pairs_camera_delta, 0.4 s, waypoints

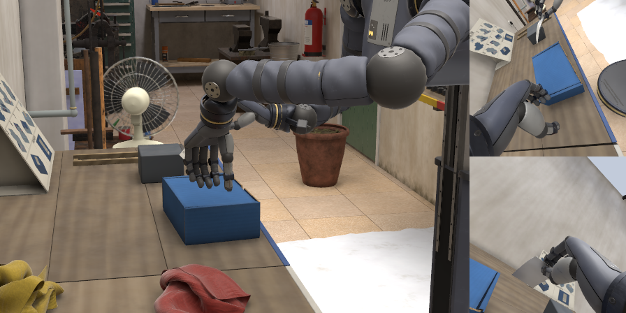R -49 -74 1828, -86 51 -7, -46 -83 -32, 0, tips 15 41 123, 20 52 125, 4 52 125, -13 47 121, -28 50 109. L -27 48 1490, 13 98 15, 43 8 -90, 51, tips 15 -14 124, 21 -80 125, 4 -80 126, -13 -80 122, -27 -82 109. Base. Camera 1372, 0 -97 -24

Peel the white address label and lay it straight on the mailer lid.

R: position x=+24 y=+30 z=-119 rotation rx=-0.1 ry=-2.2 rz=-0.4 grip=+1 thumb thumb_x=+0 thumb_y=+8 thumb_z=-3 index index_x=+0 index_y=-5 index_z=-2 middle middle_x=-1 middle_y=-3 middle_z=-2 ring ring_x=+0 ring_y=+0 ring_z=+0 little little_x=+0 little_y=+1 little_z=+0 | L: position x=+0 y=+0 z=+0 rotation rx=+0.1 ry=+0.0 rz=+0.0 grip=-1 thumb thumb_x=+0 thumb_y=+0 thumb_z=+0 index index_x=+0 index_y=+0 index_z=+0 middle middle_x=+0 middle_y=+0 middle_z=+0 ring ring_x=+0 ring_y=+0 ring_z=+0 little little_x=+0 little_y=+0 little_z=+0
